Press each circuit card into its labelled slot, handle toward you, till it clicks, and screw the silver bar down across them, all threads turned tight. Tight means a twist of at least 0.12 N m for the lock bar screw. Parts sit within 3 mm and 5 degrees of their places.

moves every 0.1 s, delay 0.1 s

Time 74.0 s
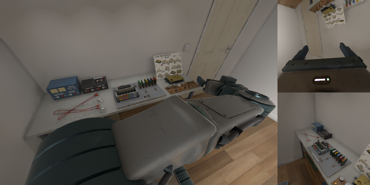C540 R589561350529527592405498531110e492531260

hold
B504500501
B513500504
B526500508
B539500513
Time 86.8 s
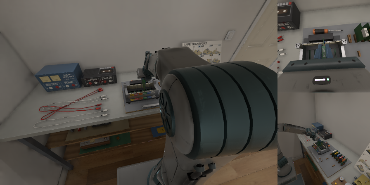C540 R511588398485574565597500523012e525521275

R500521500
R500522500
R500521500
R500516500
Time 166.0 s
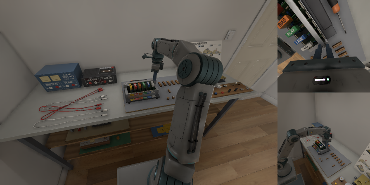C540 R533597409499600501507499600015e552536323

R500501500500440500500
R499500500500440500500
R500500500500440500500
R499500500500440500500e516507504
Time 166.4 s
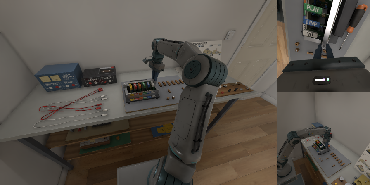C540 R533598410499600500431499572015e556538324

R500500500500443500500
R500500500500462500500
hold
hold
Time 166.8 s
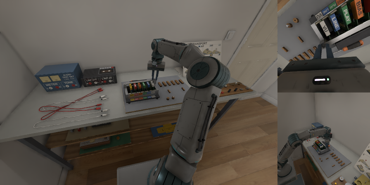C540 R533598409499600500401499516015e561540325

hold
R500500500500523500485
R500500500500547500500
R500500500500560500500
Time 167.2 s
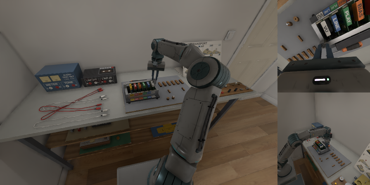C540 R533598409499600500406499534008e558539325

R500500500500560500500
R500500500500560500500
R500500500500560500500
R500499500500561500500
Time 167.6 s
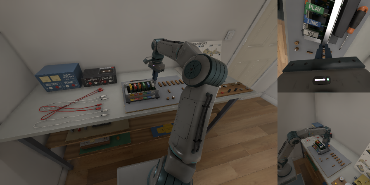C540 R533598410499600500453499588008e554537323

R500499500500561500500
R500499501500561500500
R500499501500560500500e492498498
R500499501500560500500
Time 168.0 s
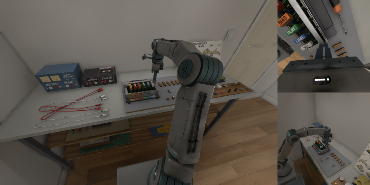C540 R533598409499600500534500594008e549535322

R500499501501560500500
R501499501501561500500
R501499501500561500500
R501499501500561500500
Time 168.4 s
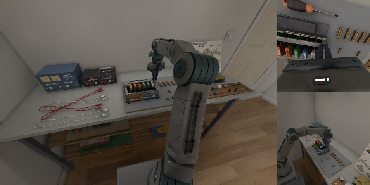C540 R533598409499600501592501538008e545534321

R501499501500560500500
R501499501500560500500
R501499501500561500500
R502499501500561500500
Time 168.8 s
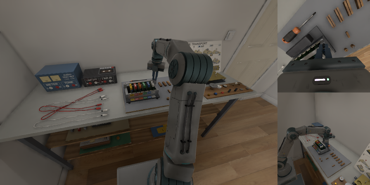C540 R533598409499600500590501457008e541533321

R502499501500561500500
R502498501500560500500
R502498501500561499500e495500500
R502498500500561499500
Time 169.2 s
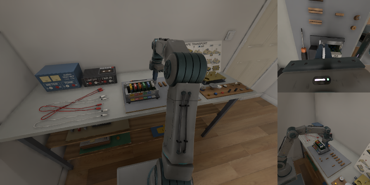C540 R533598409499600500529500404008e537533321

R502498500500561500500
R502498500500560500500
R502498500500560500500
R502498500499560500500
